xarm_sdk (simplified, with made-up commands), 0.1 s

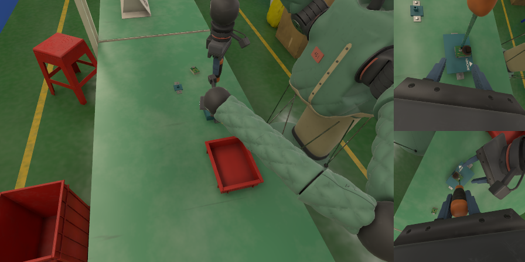R 611 -49 217, 0 1 -100, 68 74 0, 29. L 631 -1 75, -26 -59 -77, -92 40 0, 62. Camera 918 559 718, -22 -57 -79, -94 33 2
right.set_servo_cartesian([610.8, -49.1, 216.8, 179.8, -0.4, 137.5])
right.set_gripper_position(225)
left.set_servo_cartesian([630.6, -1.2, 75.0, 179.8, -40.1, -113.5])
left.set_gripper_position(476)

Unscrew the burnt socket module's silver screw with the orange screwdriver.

right.set_servo_cartesian([610.7, -49.3, 217.3, 179.9, -0.4, 135.3])
right.set_gripper_position(0)
left.set_servo_cartesian([630.6, -0.8, 75.2, 179.9, -40.1, -113.5])
